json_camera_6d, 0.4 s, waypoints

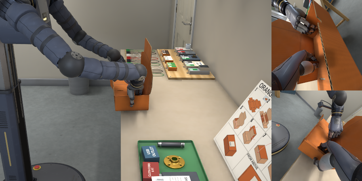R -20 68 1436, -1 93 36, -14 -36 92, 20, tips 16 44 120, 21 80 125, 4 80 125, -12 78 122, -28 78 110. L 1 -1 1636, 41 71 57, -49 -36 80, 0, tips 17 -58 121, 19 -72 124, 1 -58 130, -12 -54 121, -24 -56 109. Base. Camera 1505, 3 -92 -40
{"right": {"position": [-0.020, 0.068, 1.436], "rotation": [-0.990, 0.041, -0.133, -0.139, -0.356, 0.924], "gripper": 0.020, "thumb": [0.016, 0.044, 0.120], "index": [0.021, 0.080, 0.125], "middle": [0.004, 0.080, 0.125], "ring": [-0.012, 0.078, 0.122], "little": [-0.028, 0.078, 0.110]}, "left": {"position": [0.001, -0.001, 1.636], "rotation": [-0.773, 0.603, -0.199, -0.485, -0.358, 0.798], "gripper": 0.000, "thumb": [0.017, -0.058, 0.121], "index": [0.019, -0.072, 0.124], "middle": [0.001, -0.058, 0.130], "ring": [-0.012, -0.054, 0.121], "little": [-0.024, -0.056, 0.109]}, "base": [0.000, 0.000, 0.000]}

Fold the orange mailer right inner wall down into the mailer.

{"right": {"position": [-0.017, 0.074, 1.435], "rotation": [-0.990, 0.033, -0.134, -0.137, -0.347, 0.928], "gripper": 0.000, "thumb": [0.020, 0.073, 0.104], "index": [0.020, 0.054, 0.120], "middle": [0.004, 0.065, 0.122], "ring": [-0.012, 0.069, 0.120], "little": [-0.028, 0.077, 0.110]}, "left": {"position": [-0.002, 0.016, 1.647], "rotation": [-0.794, 0.572, -0.204, -0.486, -0.396, 0.779], "gripper": 0.000, "thumb": [0.022, -0.090, 0.097], "index": [0.021, -0.063, 0.123], "middle": [0.006, -0.034, 0.118], "ring": [-0.012, -0.051, 0.120], "little": [-0.028, -0.059, 0.109]}, "base": [0.000, 0.000, 0.000]}
